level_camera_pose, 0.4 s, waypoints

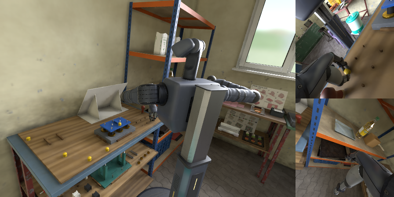R 486 403 1310, 0 100 0, -47 0 88, 96, tips 15 -12 123, 21 106 124, 4 106 125, -13 107 122, -28 104 102. L 102 600 1182, 0 100 0, -45 0 90, 16, tips 15 -30 124, 24 -61 126, 6 -62 125, -10 -40 66, -22 -40 60. Base. Camera 632, 4 33 94, 99 -12 0
R622601577500600500453500588096t500500500i500500500m500500500r500500500l500500500 L525650545500600500455500590016t500500500i500500500m500500500r500500500l500500500 B500500500

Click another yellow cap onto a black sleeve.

L525650545500600500455500590000t500494499i499506498m500504499l501500500
